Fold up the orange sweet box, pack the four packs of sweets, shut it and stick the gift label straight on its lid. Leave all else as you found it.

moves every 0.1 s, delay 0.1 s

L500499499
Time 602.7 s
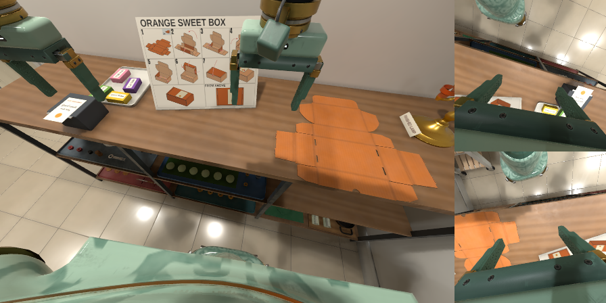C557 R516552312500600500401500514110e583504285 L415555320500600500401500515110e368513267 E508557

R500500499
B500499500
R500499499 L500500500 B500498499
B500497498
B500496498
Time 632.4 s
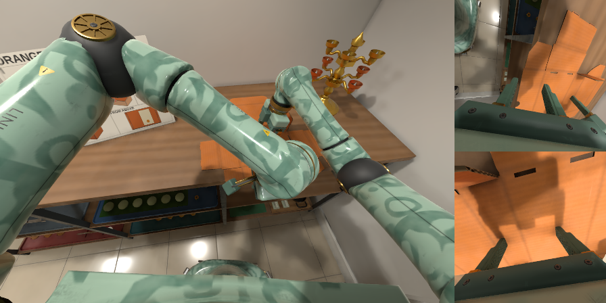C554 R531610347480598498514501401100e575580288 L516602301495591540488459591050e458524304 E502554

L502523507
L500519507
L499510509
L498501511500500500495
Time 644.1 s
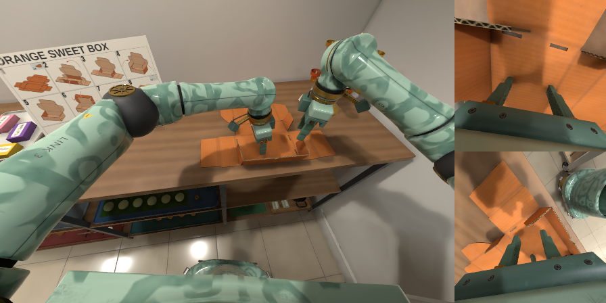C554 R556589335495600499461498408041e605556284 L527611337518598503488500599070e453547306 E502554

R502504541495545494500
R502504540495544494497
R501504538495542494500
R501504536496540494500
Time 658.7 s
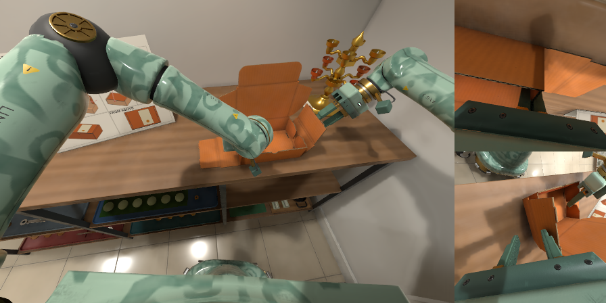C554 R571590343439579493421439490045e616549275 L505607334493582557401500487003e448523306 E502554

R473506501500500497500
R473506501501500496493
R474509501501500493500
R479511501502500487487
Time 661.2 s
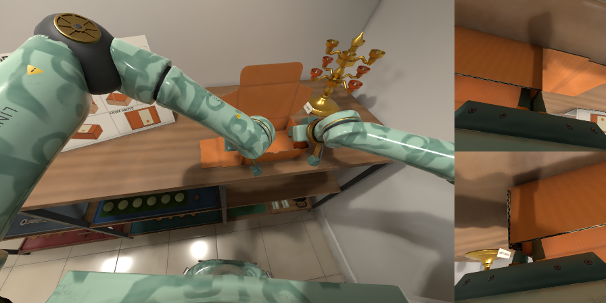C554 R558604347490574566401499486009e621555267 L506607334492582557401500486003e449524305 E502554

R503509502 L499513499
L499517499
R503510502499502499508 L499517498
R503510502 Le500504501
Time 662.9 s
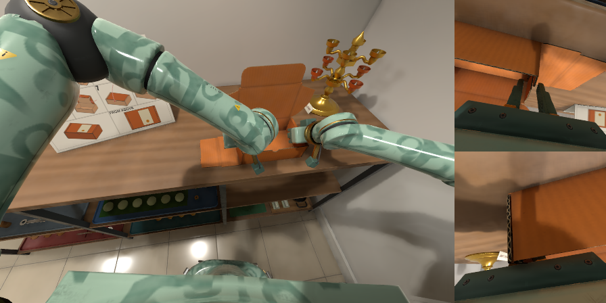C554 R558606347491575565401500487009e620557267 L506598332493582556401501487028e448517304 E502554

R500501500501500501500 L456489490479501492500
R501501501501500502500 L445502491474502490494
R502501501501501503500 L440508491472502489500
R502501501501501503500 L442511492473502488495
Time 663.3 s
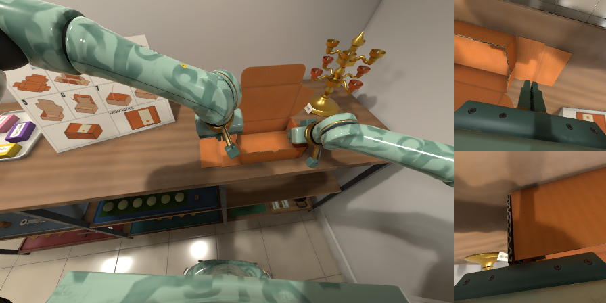C554 R558606346490575565401498487009e620557267 L489592327504594533401508489003e420515303 E502554

R502501501501500503500 L450523497480502486500
R501501501501500503500 L462535503489502485500
R501502501500500503500 L480538504496501487500
R502502501500501503500 L499532503500500489500
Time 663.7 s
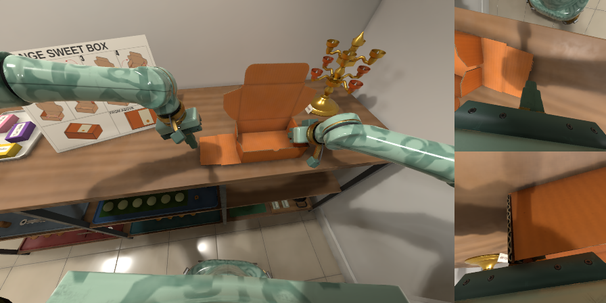C554 R558606346487575565401494487009e621556265 L469601326524597504404524488000e393530294 E502554

R502501501501501503500 L514519502501500491500
L520505502502499491500
L516492502502499491500
L510483501501500490500
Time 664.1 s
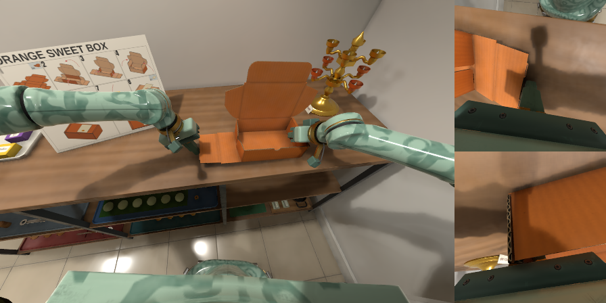C554 R558606346485575565401491487009e622556265 L472610327538593505408538488000e390539292 E502554

L510476501501500489500
L514473501502500488500
L521471502502500487500
L526471503502500487500
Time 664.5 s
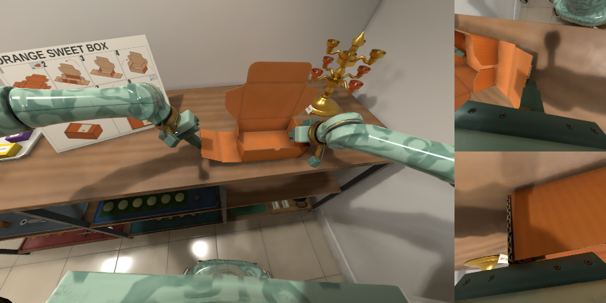C554 R558606347486575565401492487009e622556265 L476601327551585507415552489000e387539290 E502554

R500502500501500498500 L527478505501500490500e509497507
R500502500502500495500 L526487506501500494516
R500501500502500495500 L524495507500500498500
R499501500502500496500 L522500507499500502540
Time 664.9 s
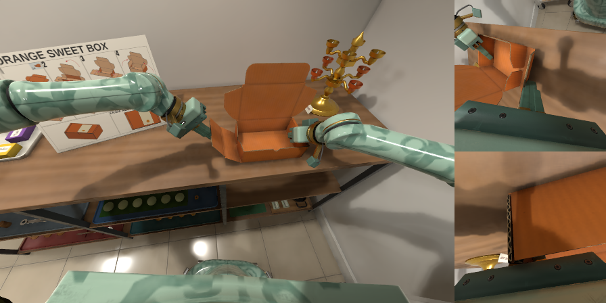C554 R558607347488575565401495488009e621557266 L487592330563577508423563490002e390539292 E502554

R499501500502500497500 L522503507500500504528
L522505508500500505521
L523506508500500504500
L526506508500499503493
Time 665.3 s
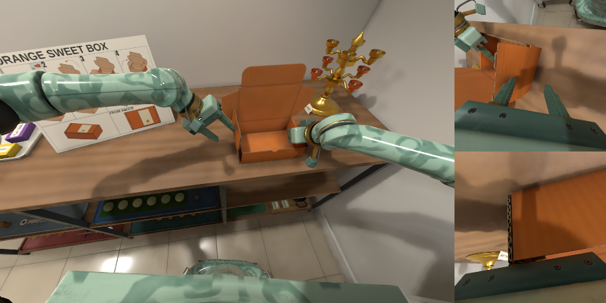C554 R558606347492575566401500488009e620557267 L497593333559580507420560490063e400538299 E502554

L525508507500499505500
R500501500 L523511507499500509488
L518511505498500516500
L511512502498499522500
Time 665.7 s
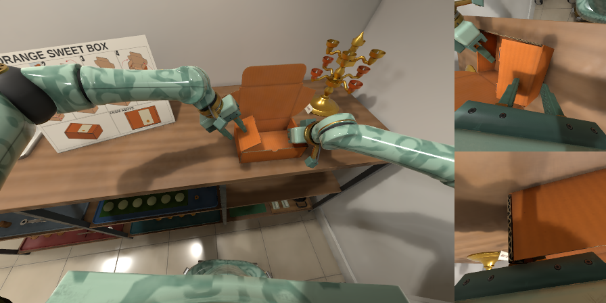C554 R558607347493575565401500489009e620557267 L507596336552585506416553489043e413537304 E502554

L506511501504499526500
L501511501510498528500
L498512502517497525500
L496514503522496520492
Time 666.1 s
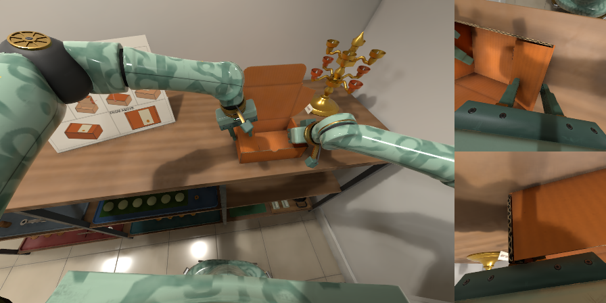C554 R558607347492575565401500488009e620557267 L510601337520597512403521489044e434527307 E502554

L493515503524497514500
L492512502523497510490
L491508502521498507490
L492503502520499505490
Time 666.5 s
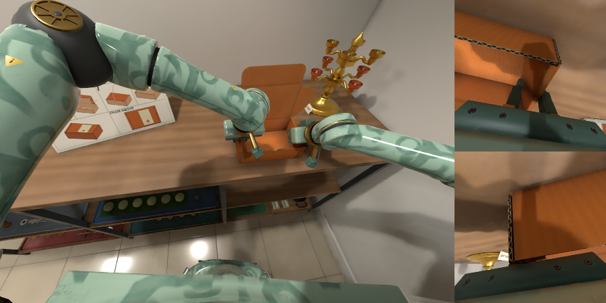C554 R558607347492575566401500488009e620557267 L508606338497590543401502488028e448520305 E502554

L491500501517500503487
L492500502514499503500e505505500
L494501502508499503500
hold
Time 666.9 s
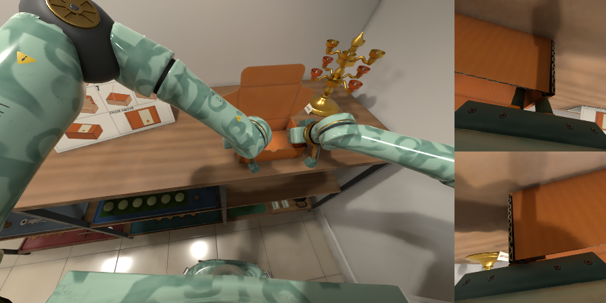C554 R557607347492575565401500488009e620557268 L506606339494576565401502488018e453519304 E502554

hold
L497502501500499502492e498506502
L498502502500499502492e497510503
L499503501499499501493e499508502
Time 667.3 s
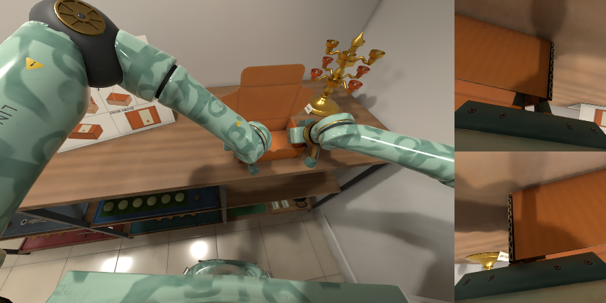C554 R558607347492575565401500488009e620557268 L505606339494574567401502488013e453520304 E502554

L499504501499499501496e498509502
L500508501e499511502
L500512501
L500513501
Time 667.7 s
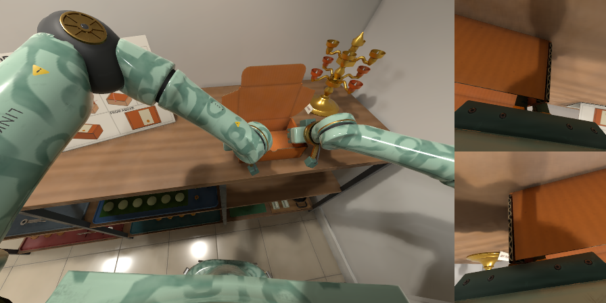C554 R558607347492575565401500488009e620557267 L505606339493574567401501488010e452523305 E502554

L500513500
L500512500
hold
hold
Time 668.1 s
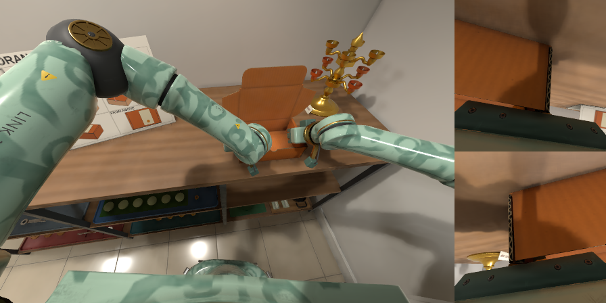C554 R558607347493575566401500489009e620557268 L505608339492574566401501488010e452525306 E502554

hold
R500501500 L499502500501499500518
L499494498
L500478494
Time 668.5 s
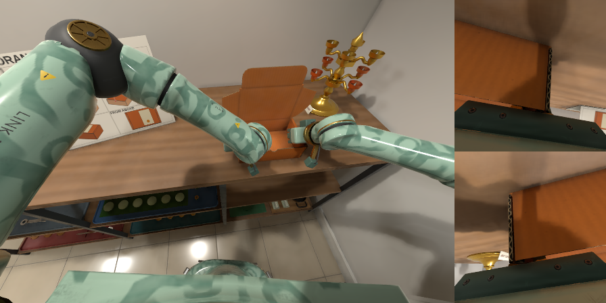C554 R558607347492575566401500489009e620557267 L505608339492575565401501488028e451525306 E502554

R500500500501499500500 L501463490
R501501500 L501457488
R501500500 L497459487498500499512
R501493500 L479469479486503492500
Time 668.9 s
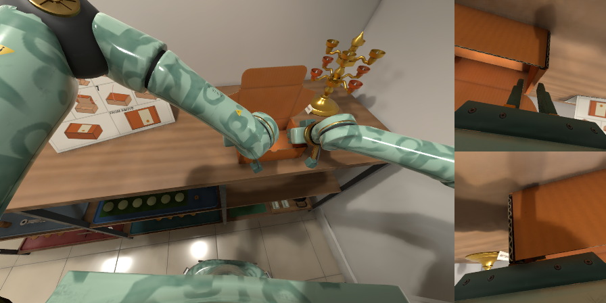C554 R558606346491575566401500487009e620557267 L506595335492574567401501487028e450515303 E502554

R498485502501499500500 L459477469475507484509
R481481512500495500500 L445481465472507482500
R464484524500490500500e480495528 L441486467475504485504
R450491533500485500500e469498538 L439492472481498490500
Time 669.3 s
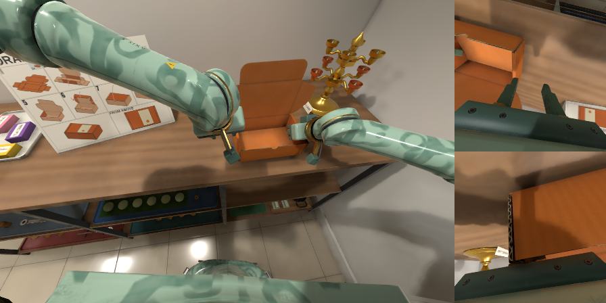C554 R555602348489574566401500484009e619556269 L491584324511589543402516492049e418510300 E502554

R442496537500482500500e461502539 L436497476486494496503
R438498537500482501500e455503537 L432500479489491500500
R441498534501483501500e455501532 L430502480491490502500
R455499524501487501500 L431503480492489503500
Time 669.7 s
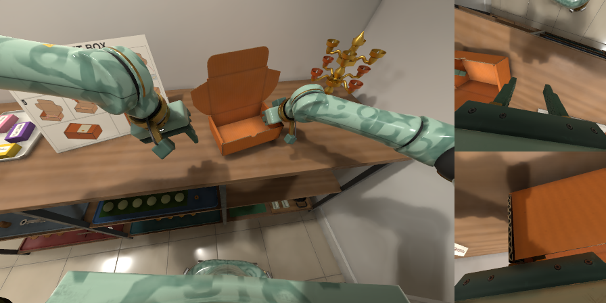C554 R531599363474575561408500461009e603555285 L464582313517595525404522481056e386514285 E502554

R471500516500492501500 L431503480493489503505
R486499508500496501500 L432502480493489503500
L432503480492489503500
L431503480492489504500
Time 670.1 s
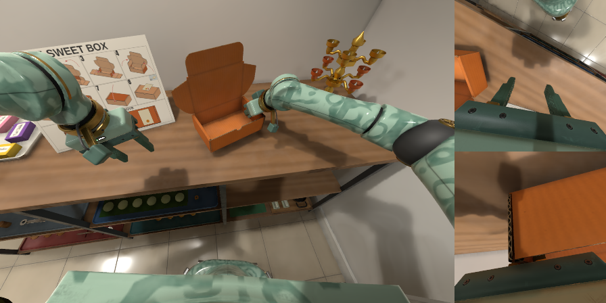C554 R518599371466575557414500449009e591556293 L436583305511598517408517464061e367523261 E502554

L431503480493489504505
L432502480493490503500
L432502479492490503500
L432503479492489503500e500529460
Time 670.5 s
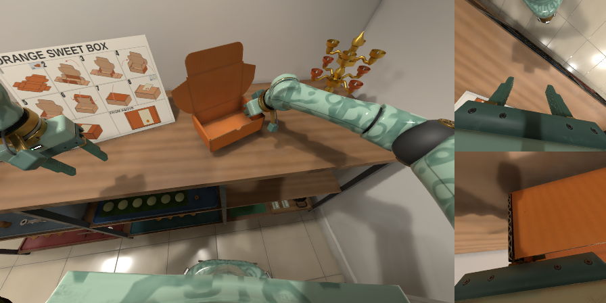C554 R517599371466575557414500449009e591556293 L407584297505599509414509449066e359537237 E502554

L436503481493490503500
L459502487496494503500
L485501494498498502503
hold
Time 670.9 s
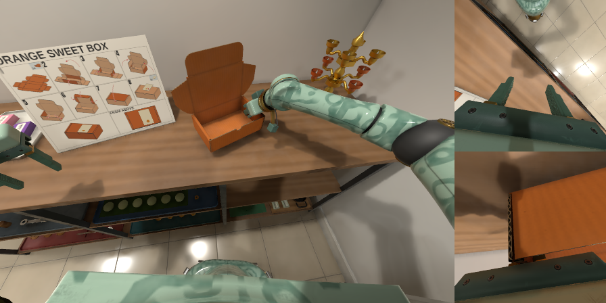C554 R518599372466575557414500449009e591556293 L383585291501600501422502438066e359547224 E502554

hold
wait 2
L500499499
hold
hold
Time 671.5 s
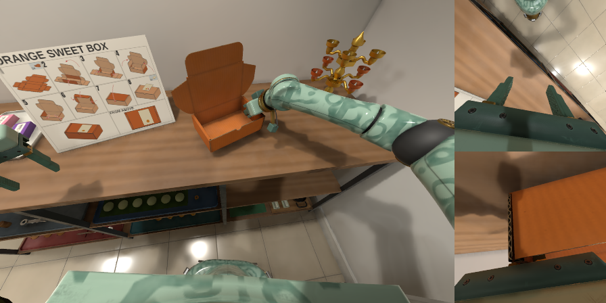C554 R517599371466575557414500449009e591556293 L382585290500600500422500438069e359546224 E502554

hold
B499503498
B497507496
B495512493
B494517490
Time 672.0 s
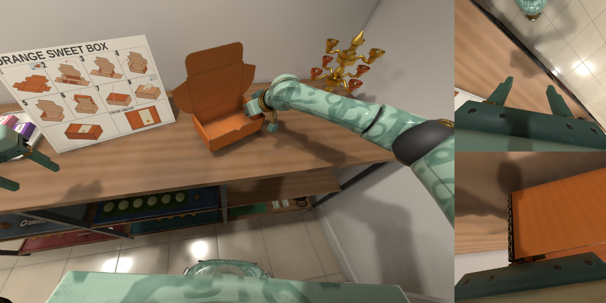C554 R517599371466575557414500449009e591556293 L382585290500600500422500438069e359546224 E502554

B492522487
B490527484
B488532482
B487536480
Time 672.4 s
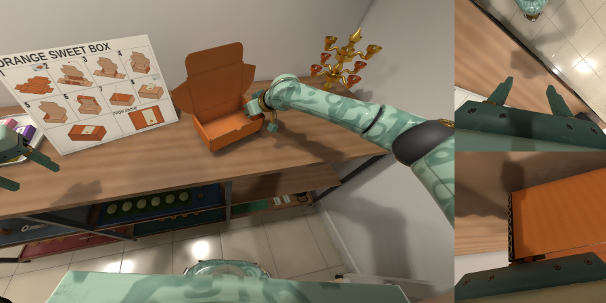C554 R517599371466575557414500449009e592556294 L382585290500600500422500438069e360546224 E502554

B486539478
B485542475
B484545474
B483547473
